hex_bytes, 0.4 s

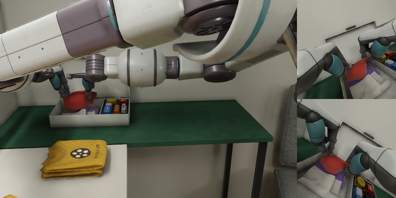R -268 420 1208, -14 93 34, -20 -36 91, 0, tips 21 49 154, 25 68 156, 9 56 78. L -369 407 1202, 31 89 33, -7 37 -93, 0, tips 21 -49 154, 25 -67 156, 9 -55 84. Base. Camera 519, 0 35 94, 100 1 0

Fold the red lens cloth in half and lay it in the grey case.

81474A856800800800FFF8008008008008008008008008008078F3864800800800FFF800800800800800800800800800800800800
